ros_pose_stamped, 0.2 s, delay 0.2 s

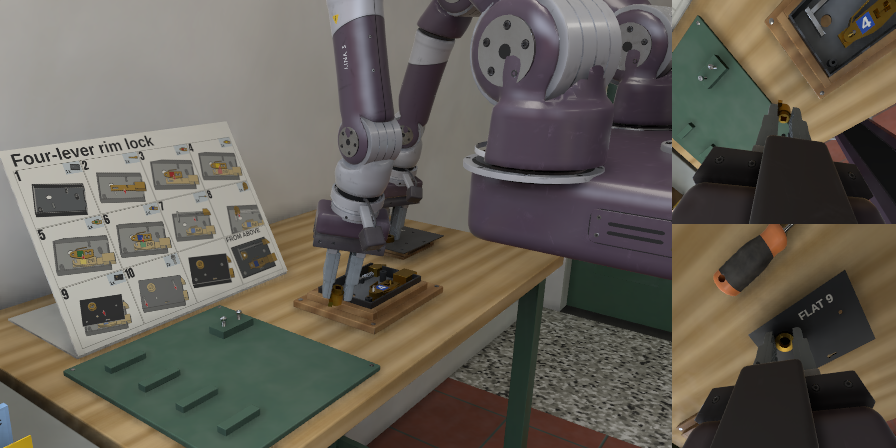R 516 -274 30, 21 -10 -97, -43 -90 0, 26. L 349 112 77, 24 -6 -97, -75 -64 -15, 19. Base. Camera -158 789 424, 58 -76 -29, -79 -61 1
right_pose: {position: {x: 0.5157, y: -0.2737, z: 0.0303}, orientation: {x: 0.969, y: -0.219, z: 0.114, w: 0.025}}
right_gripper: {position: 0.0257}
left_pose: {position: {x: 0.3488, y: 0.1119, z: 0.0771}, orientation: {x: -0.897, y: 0.424, z: -0.123, w: 0.027}}
left_gripper: {position: 0.0190}
base: {forward: 0.0000, left: 0.0000, turn_left: 0.000}

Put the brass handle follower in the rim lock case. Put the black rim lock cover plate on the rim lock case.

right_pose: {position: {x: 0.5157, y: -0.2738, z: 0.0303}, orientation: {x: 0.969, y: -0.218, z: 0.115, w: 0.024}}
right_gripper: {position: 0.0000}
left_pose: {position: {x: 0.3866, y: 0.0466, z: 0.0758}, orientation: {x: -0.972, y: 0.210, z: -0.102, w: -0.020}}
left_gripper: {position: 0.0000}
base: {forward: -0.0002, left: 0.0001, turn_left: 0.000}
